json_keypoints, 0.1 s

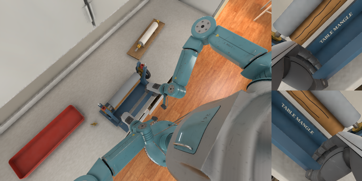R 373 -95 54, 2 0 -100, 100 -1 2, 22, tips 15 28 124, 20 65 125, 4 66 125. L 375 118 55, 1 0 -100, -100 1 -1, 22, tips 15 -28 124, 21 -66 125, 4 -66 126. Base. Camera 289 176 801, 21 -29 -93, -79 -61 1
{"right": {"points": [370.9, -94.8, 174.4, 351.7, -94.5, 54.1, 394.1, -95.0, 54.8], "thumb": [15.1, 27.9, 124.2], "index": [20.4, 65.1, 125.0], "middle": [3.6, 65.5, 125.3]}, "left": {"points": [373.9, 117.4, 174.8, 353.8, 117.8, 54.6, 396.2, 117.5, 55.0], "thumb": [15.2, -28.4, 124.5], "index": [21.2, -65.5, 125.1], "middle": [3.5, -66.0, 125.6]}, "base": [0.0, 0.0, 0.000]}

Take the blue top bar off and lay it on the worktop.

{"right": {"points": [370.5, -95.4, 152.6, 358.7, -95.1, 32.4, 386.6, -95.5, 32.9], "thumb": [17.3, 50.6, 116.5], "index": [20.0, 51.1, 120.3], "middle": [4.1, 57.6, 122.2]}, "left": {"points": [372.3, 118.3, 152.6, 360.8, 117.8, 32.4, 388.1, 117.3, 32.9], "thumb": [17.2, -51.7, 116.4], "index": [20.4, -50.2, 120.1], "middle": [3.9, -56.7, 122.4]}, "base": [-0.1, -0.1, 0.000]}
